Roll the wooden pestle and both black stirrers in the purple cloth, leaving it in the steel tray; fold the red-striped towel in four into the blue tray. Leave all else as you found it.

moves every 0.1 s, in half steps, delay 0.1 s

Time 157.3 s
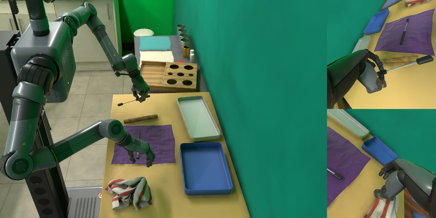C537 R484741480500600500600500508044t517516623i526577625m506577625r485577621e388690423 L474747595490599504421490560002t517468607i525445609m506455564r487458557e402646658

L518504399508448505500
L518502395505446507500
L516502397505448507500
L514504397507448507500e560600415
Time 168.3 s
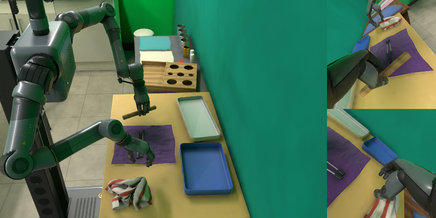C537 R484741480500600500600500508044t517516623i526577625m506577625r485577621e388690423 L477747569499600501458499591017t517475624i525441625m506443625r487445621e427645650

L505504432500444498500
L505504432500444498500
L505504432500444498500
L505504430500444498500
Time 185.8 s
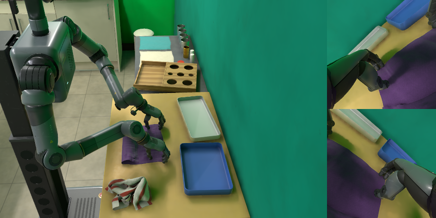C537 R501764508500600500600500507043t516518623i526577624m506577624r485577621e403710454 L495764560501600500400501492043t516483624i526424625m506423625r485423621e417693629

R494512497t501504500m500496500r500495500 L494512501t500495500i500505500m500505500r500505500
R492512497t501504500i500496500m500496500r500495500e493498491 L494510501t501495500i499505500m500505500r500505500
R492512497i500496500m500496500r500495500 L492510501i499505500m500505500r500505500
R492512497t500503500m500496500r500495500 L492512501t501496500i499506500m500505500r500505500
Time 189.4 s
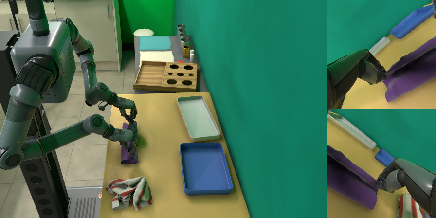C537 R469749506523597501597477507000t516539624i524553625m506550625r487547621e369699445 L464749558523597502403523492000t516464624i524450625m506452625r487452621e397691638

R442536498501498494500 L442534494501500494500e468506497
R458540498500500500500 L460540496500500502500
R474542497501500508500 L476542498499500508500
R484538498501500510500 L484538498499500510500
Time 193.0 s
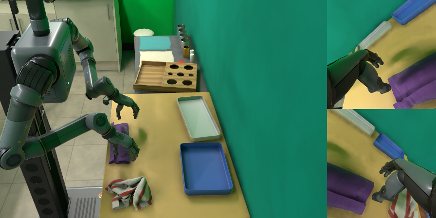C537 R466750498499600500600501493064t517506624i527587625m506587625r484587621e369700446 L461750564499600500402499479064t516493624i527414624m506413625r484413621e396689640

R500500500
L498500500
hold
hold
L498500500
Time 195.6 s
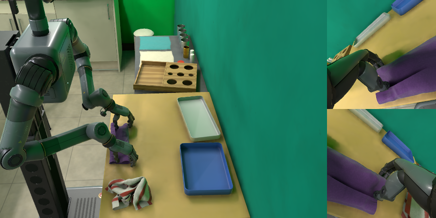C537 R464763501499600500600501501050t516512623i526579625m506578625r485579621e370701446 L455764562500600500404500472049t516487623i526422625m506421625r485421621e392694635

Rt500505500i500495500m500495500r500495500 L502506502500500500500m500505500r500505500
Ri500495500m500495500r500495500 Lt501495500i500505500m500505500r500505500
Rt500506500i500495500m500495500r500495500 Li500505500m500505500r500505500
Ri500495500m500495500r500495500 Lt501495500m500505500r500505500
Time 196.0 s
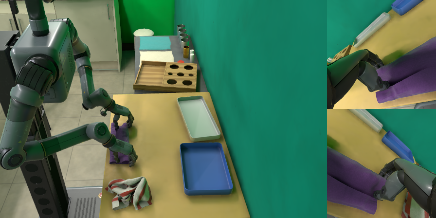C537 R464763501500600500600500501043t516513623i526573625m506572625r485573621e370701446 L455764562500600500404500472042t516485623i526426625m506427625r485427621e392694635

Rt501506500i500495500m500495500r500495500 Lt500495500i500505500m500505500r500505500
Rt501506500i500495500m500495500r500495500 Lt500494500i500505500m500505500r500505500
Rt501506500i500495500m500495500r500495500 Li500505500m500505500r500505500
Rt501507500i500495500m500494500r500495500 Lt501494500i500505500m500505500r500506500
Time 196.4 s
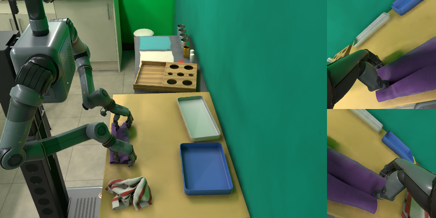C537 R464763501500600500600500501035t516514623i525567625m506566625r486567621e370701446 L455764562500600499404500472034t516483624i525431625m506433625r486433621e392694635

R502508500i500495500m500494500r500495500 Lt501494500i500505500m500505500r500505500
Rt500507500i500495500m500494500r500495500 Lt501494500i500505500m500505500r500506500
Rt501502500i499495500m500494500r500495500 Lt501493500i499506500m500505500r501506500
Rt501502500i499494500m500494500r500495500 Lt501493500i499506500m500505500r501506500
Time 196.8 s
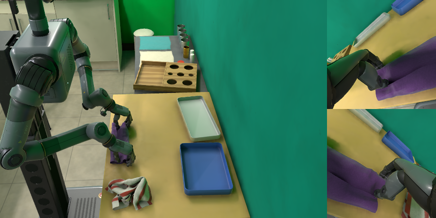C537 R464763501500600500600500501027t516516624i525561625m506559625r486561621e370701446 L455764562500600499404500472026t516480624i525437625m506439625r486440621e392694635

Ri499494500m500494500r500495500 Lt501492500i499506500m500505500r501506500
R502506498i499494500m500494500r500495500 Lt501492500i499506500m500505500r501506500
Ri499494500m500494500r500495500 L502506502t500491500i499507500m500506500r501506500
R500504498i499493499m500494499r500495500e503498494 L502504502t500497499i499507499m500506499r501506499
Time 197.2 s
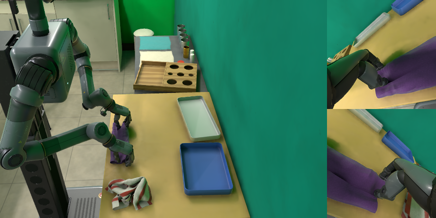C537 R464763501500600500600500501021t516516624i524555625m506552625r487555621e370701446 L455764562499600499404499472015t516476624i524443625m506445625r487447621e392694635

R500502500t501507500i500496499m500498499r501494500 Li499508499m500506500
R502502500t501516498i499493497m500497498r500495500 L502502502t500494499i500504499m500501500
R502500500t502524496i499491496m500495498 L502500502t501486498i500505498m500501499
Rt502527493i499490495m500493497 Lt502478495i499508496m500502497r500501500
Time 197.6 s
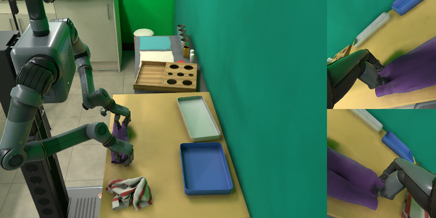C537 R464763501500600500600500501007t517523623i523545623m506548624r487549621e371701445 L455764562500600500404499472006t517472624i524449625m506450625r487452621e392694635

R500500498 Lt502476492i499511495m500505497
Rt502520494i499492496 L500500502i499512495
hold
Rt502520494 Lm500506497
Lt502480493
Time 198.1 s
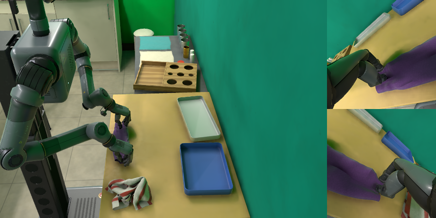C537 R464763501500600500600500501000t517529623i523544623m506542621r487548621e370701445 L455763562500600500404500472000t517465623i524449625m506450624r487453621e392694635

R500494500 L502494500i499513495
R500486500t502520494 L500484500
R500474500 L500472500m500507498
R502462500 L502462500t502480493
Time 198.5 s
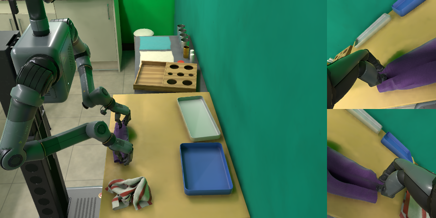C537 R464761501500600500600500501000t516530622i523544623m506542621r487548621e370701445 L455761562500600500404500472000t517465623i524449625m506450624r487453621e392694636

R502444500 L502444498i499514494e509488511
R504426500 L504426498t502479492m500506497
R512420505 L512420503t503478492
R523424510 L521424510m500507496
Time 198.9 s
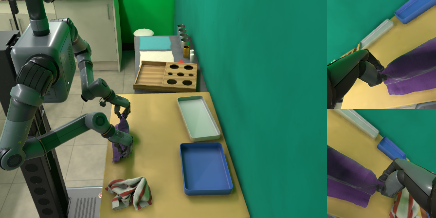C537 R465747501500600500600500501000t516530623i523545623m506542621r487548621e370700444 L456748562500600500404500472000t517465623i524450625m506451625r487453621e393692638

R546440523500498498500e557530516 L544440522502502498500e525480516
R569460537501496494500 L567460535503502494500e532474521
R586480544501494494500 L582480542501502492500m500506497e528472521
R590494547501496494500 L586494546501502494500e525474516
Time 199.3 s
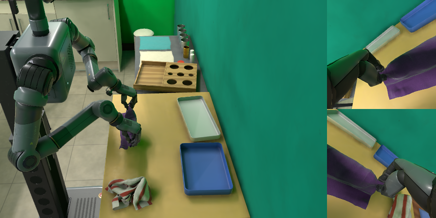C537 R477736507503600501600497503000t516530623i523545623m506542621r487548621e381706448 L467736568503600501404503473000t517465623i524450625m506451624r487453621e398688641

R590498547501496492500 L586498546503502494500e525476512
R588498545501496492500 L586498546503502492500e527478511
R588500545501496492500 L586498546501502492500e525480508
R590500547501494492500 L588498547501502492500e525484506
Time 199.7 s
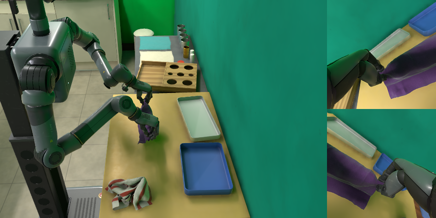C537 R497735518508600501600492506000t516530623i523545623m506542621r487548621e400711457 L487736578507600502404507475000t517465623i524450625m506451625r487453621e404682644

R590500547503494492500 L586498546501502492500e528486503
R590500545503496492500 L586500546503502492500e528488499
R590500545501496492500e579482532 L586498546503502492500e530490497
R590500545501496492500e589474519 L586498546501502492500e531492495
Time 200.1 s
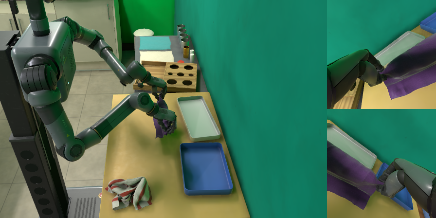C537 R517735528512599502599488510000t516530623i523545623m506542621r487548621e418710465 L506736588512599503404512476000t517465623i524450625m506451625r487453621e410679645

R590500545503494492500e586470522 L588498547501502492500e533494491
R590500547503494492500e584460522 L588498547501502492500e535496487
R590502547503496492500e582456526 L586500548501502492500e536496485
R590500545501496492500e581448530 L586500548501502492500e540498482
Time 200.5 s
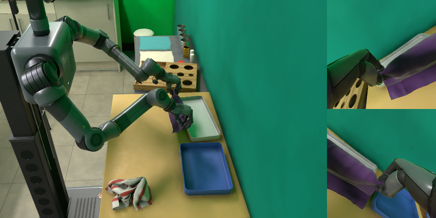C537 R537735539517598503597483514000t516530623i523545623m506542621r487548621e437703471 L526736599517598504404517478000t517465623i524450625m506451625r487453621e418678643

R590500547501494492500e583436530 L586500546503502492500e542498478
R590500543503494492500e574434545 L584500544503502492500e545498474
R589500539503496492500e554438567 L582500544503502492500
R582502542503496494500e544434589 L580500544501502494500
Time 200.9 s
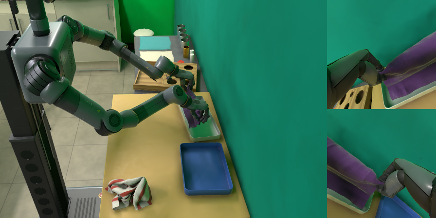C537 R557736549522597504596478517000t516530623i523545623m506542621r487548621e455690479 L545736609522597505405522480000t517465623i524450625m506451625r487453621e427677638

R565502534503496494500e532436581 L563502536501502494500
R544498522e518448566 L542500524
R524498506 L519500510
R508498499500500498500
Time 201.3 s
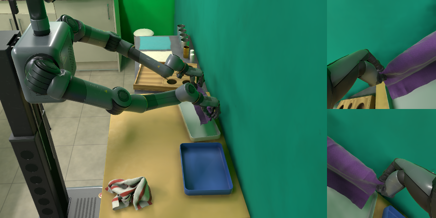C537 R569736556525597505595475519000t516530623i523545623m506542621r487548621e462676497 L558736616525597505405525481000t517465623i524450625m506451625r487453621e436675632

hold
L498500500
hold
hold
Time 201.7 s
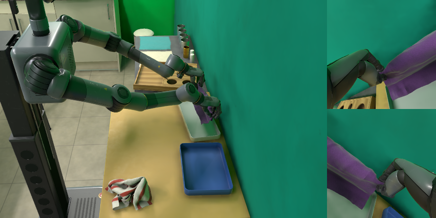C537 R570735556525597505595474519000t516530623i523545623m506542621r487548621e462675500 L558736616525597505405526481000t517465623i524450625m506451625r487453621e437675631

hold
hold
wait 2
R498512500 L498510500
R496522500 L496522500
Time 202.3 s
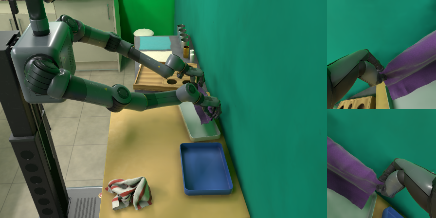C537 R570736556525597505595474519000t516530623i523545623m506542621r487548621e462675499 L558736616525597505405526481000t517465623i524450625m506451625r487453621e437675631

R496520502 L496522500
R498516500e497496512 L498516500500500498500
R498512500 L498512500
R496514500e496496516 L498512498
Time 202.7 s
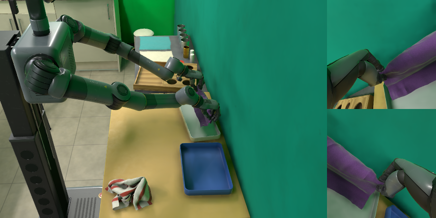C537 R569740556525597505595474519000t516530623i523545623m506542621r487548621e461674503 L558740616525597505405526481000t517465623i524450625m506451625r487453621e436678629

R494516501e494494518 L498510500
R500508502 L496512500
R501500508502498498500 L498512500
R497506508e504494496 L498512500
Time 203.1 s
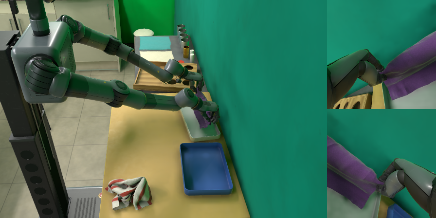C537 R569743556526597505595474519000t516530623i523545623m506542621r487548621e460674506 L557743616526596505405526481000t517465623i524450625m506451625r487453621e436679629

R497516494500500500500e512490481 L496514498
R488536479498502500500e518500456 L482528496500498498500
R474552479498502498500e517514445 L471542493501498494500
R465550489501500494500e509518451 L467544493503500492500
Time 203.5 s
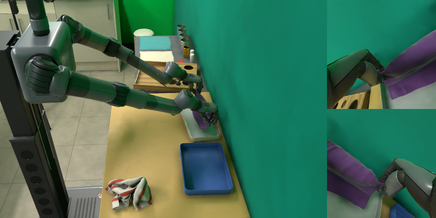C537 R568747556526596505594473519000t516530623i523545623m506542621r487548621e462673502 L555747616526596505406527481000t517465623i524450625m506451625r487453621e435682627

R465542493503500494500 L464542495503500494500
R468536495502500496500 L470536497500500496500
R476530498 L478530496
R484524496 L484526496
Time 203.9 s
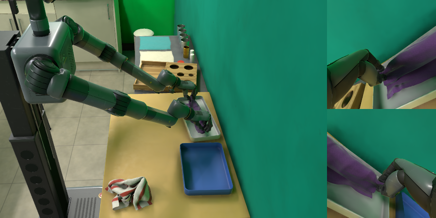C537 R561756554530595506593469519000t516530623i523545623m506542621r487548621e462677494 L549756614530595506407531481000t517465623i524449625m506451625r487453621e428689626

R488522497 L490522499
R496512498 L494512499
hold
R498502500
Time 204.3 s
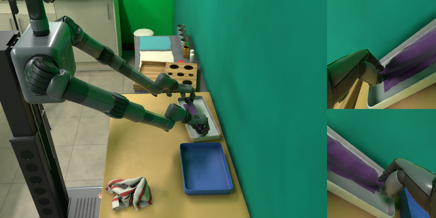C537 R558760554530595507593469518000t516530623i523545623m506542621r487548621e461680494 L546761613531595506407531481000t517465623i524449625m506451625r487453621e426691624

hold
hold
hold
R502500500t503516496i500495498m500504501r500503501 Lt502483494i499510496m500503498r500496501
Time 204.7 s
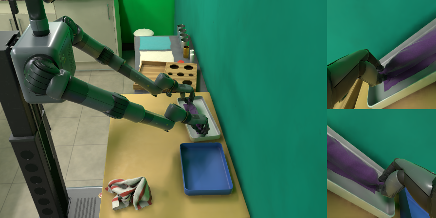C537 R558760554530595507593469519000t516530623i523545623m506542621r487548621e461680494 L546761613531595506407531481000t517465623i524449625m506451625r487453621e426691624

Rt502503499i501511502m500515503r499514501 L502500502t501498498i501494500m500489500r499486502
R500498500t501489501i502525503m500531504r498524501 L502498502t500515501i502476502m500479501r498476501
Rt501483501i503527501m500532502r498525500 Lt500520500i502476500m500477500r498475500
Rt500483501i502522500 L500498498t499521501r498482499
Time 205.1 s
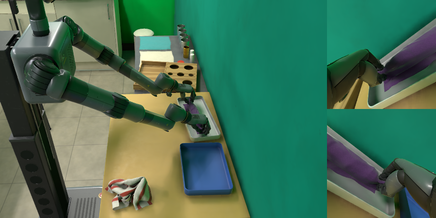C537 R558760554530595506593469519006t517532622i524554625m506555624r486560622e461680494 L546761614530595506407531481006t517465623i524444625m506442625r486441622e426691624

Ri501514499r499508499 Lt500510500i501490498m500488499
R500498500t500497500i501506499r500504499 Lr500496499
R500496500i500503500 L500496498
R500484500 L498484498r500499500
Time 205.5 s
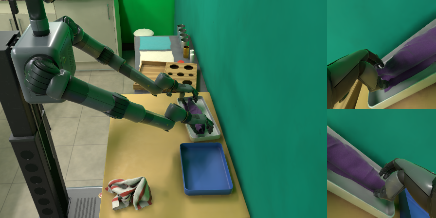C537 R558760554530595506593469519046t517515623i526577625m506578624r485576621e461680494 L546760614530595506407531481045t517485624i526423625m506423625r485423621e426691625

R498470500 L496470498
R494452499 L494456499e493476533
R490440495e536452443 L490444495
R484444476500498502500 L484444480500504502500
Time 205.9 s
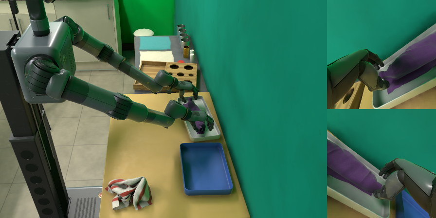C537 R558754554530595506593469519046t517515623i526578625m506578624r485578621e466675486 L546755613530595506407531481046t517485624i526422624m506422624r485422621e425688629

R476456455498496504500 L472458459502508504500
R467470430497494506500 L460474436502512504500
R459480410497492508500e501456390 L452488417501516506500
R454486399499492508500e491454389 L447494408501516508500
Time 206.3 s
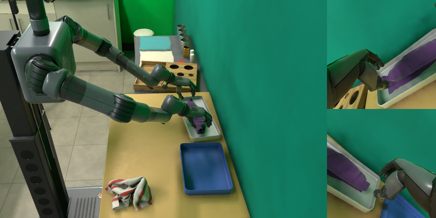C537 R552744545528596506593471521046t517515623i526578625m506578624r485578621e471665468 L540745605529596505405529486046t517485624i526422624m506422624r485422621e421684635

R453488401499492508500 L445496408501516508500
R453492403497490510500 L446496410501516508500
R455490403497490510500 L446496410501516508500e500502498
R455490399497492510500 L444496410501516508500e504502496
